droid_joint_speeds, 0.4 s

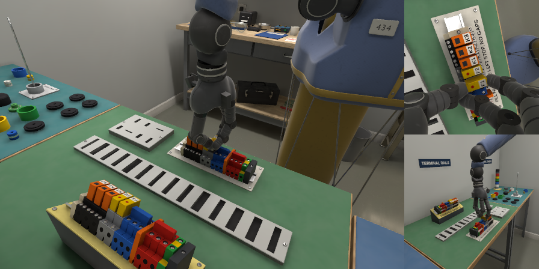R joints -27 125 8 126 -54 20 -1, 519 -480 86, -13 10 -99, -77 62 16, 4, tips 0 -16 173, 15 30 180, -15 -9 169. Torso joints 629. Camera 983 -429 418, -81 -15 -56, -21 98 5

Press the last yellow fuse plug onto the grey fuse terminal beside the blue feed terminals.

[0.00, 0.00, 0.00, 0.00, 0.00, 0.00, 0.00, 1.00, 0.000, 0.000, 0.000, 0.000, 0.000, 0.000, 0.000, 0.000, 0.000, 0.001]
